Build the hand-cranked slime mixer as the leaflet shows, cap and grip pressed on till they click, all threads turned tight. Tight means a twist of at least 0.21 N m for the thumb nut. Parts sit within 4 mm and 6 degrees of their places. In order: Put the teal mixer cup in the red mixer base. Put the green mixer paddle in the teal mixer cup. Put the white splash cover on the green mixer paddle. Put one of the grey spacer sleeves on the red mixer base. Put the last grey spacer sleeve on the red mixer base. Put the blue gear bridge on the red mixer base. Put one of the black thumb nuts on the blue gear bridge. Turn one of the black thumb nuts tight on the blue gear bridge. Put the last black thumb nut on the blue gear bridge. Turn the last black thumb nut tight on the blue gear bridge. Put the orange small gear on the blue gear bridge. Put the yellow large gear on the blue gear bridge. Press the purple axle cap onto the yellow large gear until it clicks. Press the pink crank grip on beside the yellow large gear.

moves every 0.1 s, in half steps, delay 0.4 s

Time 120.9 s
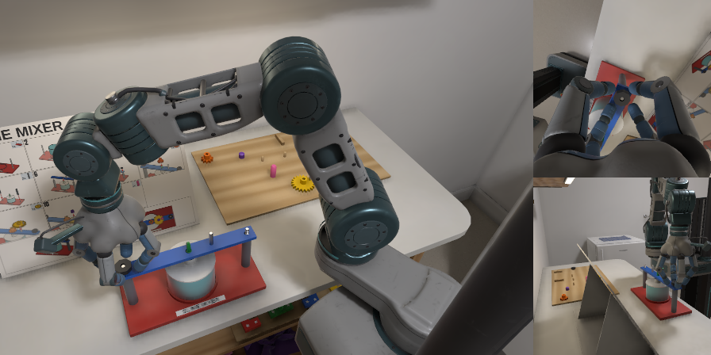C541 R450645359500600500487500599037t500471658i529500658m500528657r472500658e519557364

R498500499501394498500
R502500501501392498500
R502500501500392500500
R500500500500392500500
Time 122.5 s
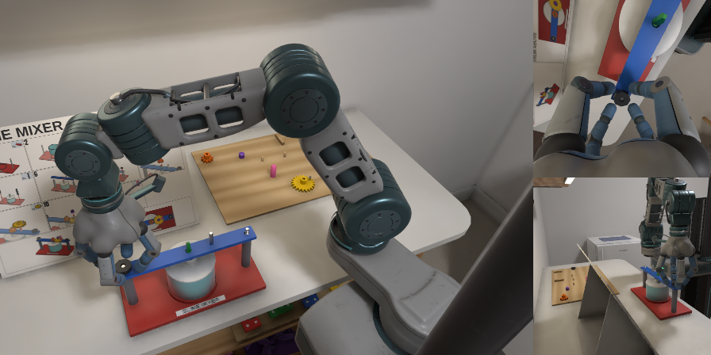C541 R451646358500600500512500401036t500472658i528500658m500527657r473500658e519561368

R500500500500576500500t500513493i480500489m500480490r520500489
R500498500500600500500t500514493i477500487m500477488r523500487
R500498500500606500500t500515492i475500486m500476487r525500486
R500498500500608500500t500515492m500476486r525500485
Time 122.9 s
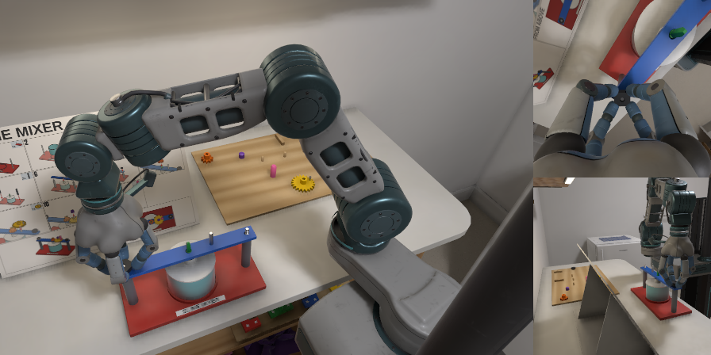C541 R451646359500600500525500403025t500478658i522500658m500522658r478500658e519561368

R500498500500608500500t500516492i474500485e501502503
R500498500500606500500m500475485r526500485
R500498500500606500500
R500498500500606500500
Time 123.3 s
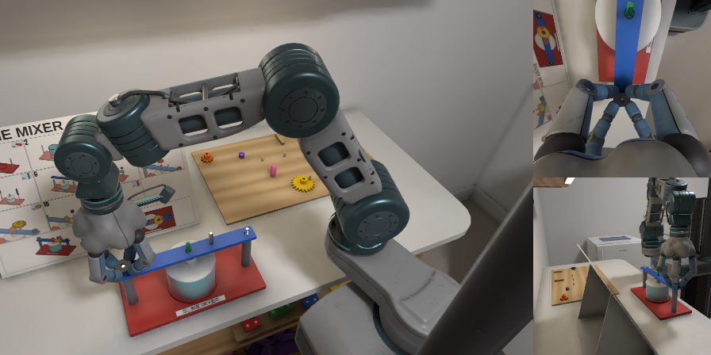C541 R450646359500600500462500407022t500480656i521500657m500520657r480500657e519560367

R500498500500604500500
R500498500500588500500
R500498500500568500500
R500498500499556502500
